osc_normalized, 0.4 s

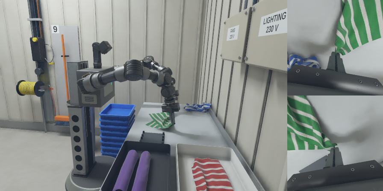R 653 -237 86, 20 0 -98, 94 -26 20, 3. L 667 164 82, 21 0 -98, -94 27 -20, 3. Base. Camera 609 -1401 558, -13 96 -25, 99 14 1

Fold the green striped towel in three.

[-0.003, 0.009, -0.125, -0.006, 0.035, -0.001, 0.92, 0.000, 0.000, 0.000, 0.000, 0.000, 0.000, 1.00, 0.000, 0.000, 0.000]
